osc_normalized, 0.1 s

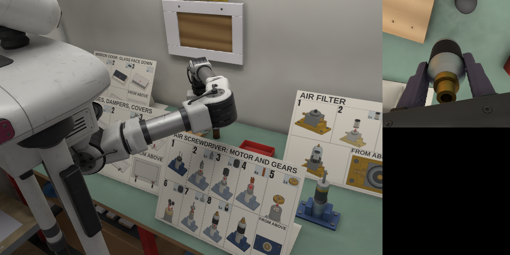R 769 49 953, 0 0 -100, 58 -82 0, 44. Base. Camera -69 -676 1638, 61 58 -55, 65 -76 -9

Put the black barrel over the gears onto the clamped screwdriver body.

[-0.027, -0.136, 0.032, 0.002, -0.008, 0.095, 0.39, 0.000, 0.000, 0.000]
